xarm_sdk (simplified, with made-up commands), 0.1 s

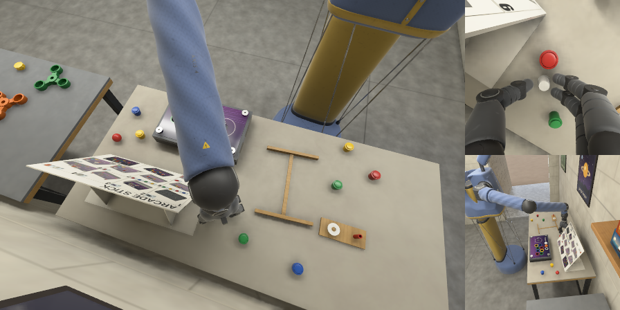R 895 -263 38, -1 0 -100, -71 71 0, 34, tips 0 -29 177, 15 28 178, -15 27 178. Base. Camera 971 -183 765, -36 -17 -92, -40 92 -1
arm.set_servo_cartesian([895.5, -263.0, 38.0, 179.9, -0.5, -135.2])
arm.set_gripper_position(190)
arm.move_thumb(0.0, -28.9, 176.8)
arm.move_index(15.2, 27.7, 178.1)
arm.move_middle(-15.2, 27.5, 178.2)
base.move(0.0, 0.0, 0.0)

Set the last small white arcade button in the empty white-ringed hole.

arm.set_servo_cartesian([895.1, -262.6, 34.3, 179.9, -0.4, -135.1])
arm.set_gripper_position(189)
arm.move_thumb(0.0, -28.7, 176.7)
arm.move_index(15.2, 27.4, 178.5)
arm.move_middle(-15.2, 27.0, 178.6)
